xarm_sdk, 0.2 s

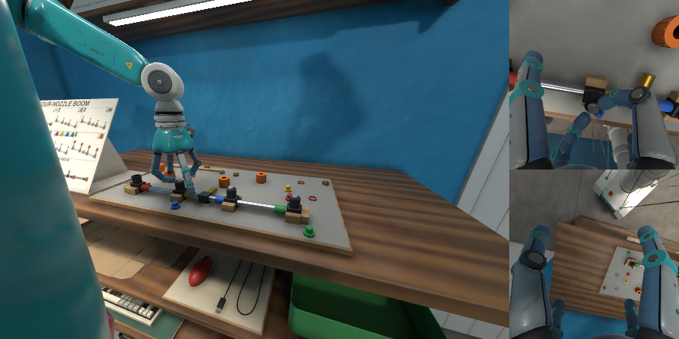R 418 -21 360, 0 0 -100, 0 100 0, 126, tips 0 -73 123, 72 0 123, 0 72 123, -72 0 123. L 269 478 65, 0 0 -100, 100 -6 0, 17, tips 0 15 112, 80 0 120, 0 -15 112, -79 0 120. Base. Head 47 19. Camera 140 68 227, 64 69 -33, 73 -68 0
right.set_servo_cartesian([417.7, -21.1, 360.1, 180.0, -0.1, -179.9])
right.set_gripper_position(850)
right.move_thumb(0.0, -72.6, 123.2)
right.move_index(72.4, 0.0, 123.3)
right.move_middle(0.0, 72.4, 123.3)
right.move_ring(-72.4, 0.0, 123.3)
left.set_servo_cartesian([268.9, 478.1, 65.1, -179.9, -0.2, 86.7])
left.set_gripper_position(115)
left.move_thumb(0.0, 15.3, 111.7)
left.move_index(80.1, 0.0, 120.0)
left.move_middle(0.0, -15.2, 111.7)
left.move_ring(-78.7, 0.0, 120.4)
base.move(0.0, 0.0, 0.0)
head.move(47.0, 19.0)

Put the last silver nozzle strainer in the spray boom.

left.set_gripper_position(167)
left.move_thumb(0.0, 19.3, 111.6)
left.move_index(90.9, 0.0, 113.4)
left.move_middle(0.0, -19.5, 111.7)
left.move_ring(-91.1, 0.0, 112.7)
